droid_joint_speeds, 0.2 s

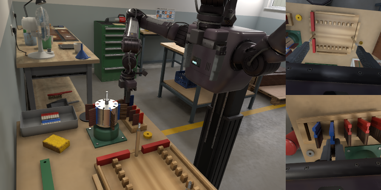R joints 109 51 -120 122 -71 2 158, 393 -209 107, 0 0 -100, 0 100 0, 7. L joints -3 146 35 115 -78 60 142, 374 238 424, 0 0 -100, 0 100 0, 110. Torso joints 777. Base. Camera 812 688 609, -45 -79 -43, -89 46 9

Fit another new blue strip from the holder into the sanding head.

[0.10, 0.04, 0.07, 0.06, -0.11, 0.10, 0.03, 1.00, 0.01, -0.01, 0.00, 0.01, 0.00, 0.00, 0.00, 0.00, 0.001, 0.000, 0.000, 0.00]
